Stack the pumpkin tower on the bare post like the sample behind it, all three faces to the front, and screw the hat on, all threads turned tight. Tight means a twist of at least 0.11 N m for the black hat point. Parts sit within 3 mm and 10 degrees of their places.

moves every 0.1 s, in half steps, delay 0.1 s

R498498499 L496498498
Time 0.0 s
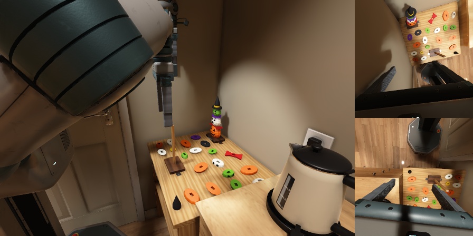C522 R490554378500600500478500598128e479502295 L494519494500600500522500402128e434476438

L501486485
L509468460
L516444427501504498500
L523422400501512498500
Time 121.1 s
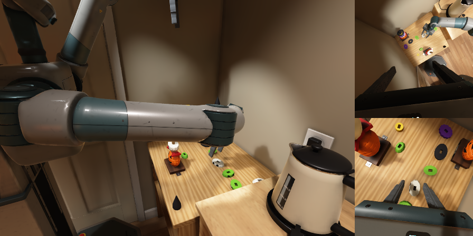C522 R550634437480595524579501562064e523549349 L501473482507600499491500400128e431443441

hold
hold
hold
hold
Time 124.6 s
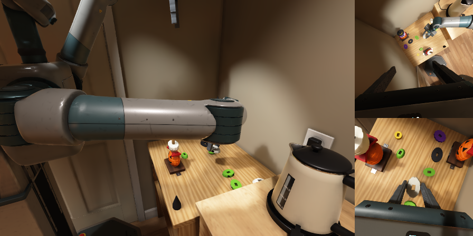C522 R544621437484595525584499555049e525542343 L501473482507600499491500400128e431443441

R398368498499518502500
R393372499500520503500
R388374498500520503500
R384378498500520503500
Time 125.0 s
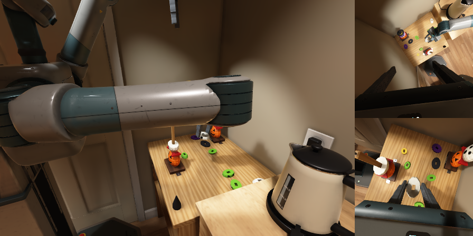C522 R529601437487595527589499546049e525528336 L501473482507600499491500400128e431443441

R381384495500518503500
R375396493499516502500e489420494
R373420489499514502500
R374446488499512502500
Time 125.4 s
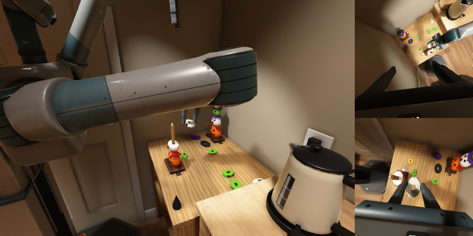C522 R511583437489595529593499537049e524515333 L501473482507600499491500400128e431443441

R388474488
R409494491
R441502495
hold
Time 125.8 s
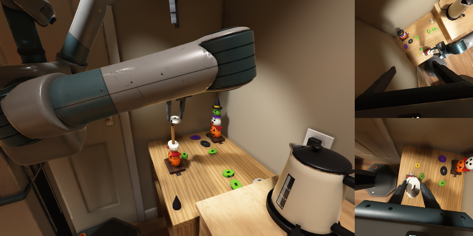C522 R494579435490595529594500533049e523508334 L501473482507600499491500400128e431443441

hold
hold
R496498499
hold
R497500500
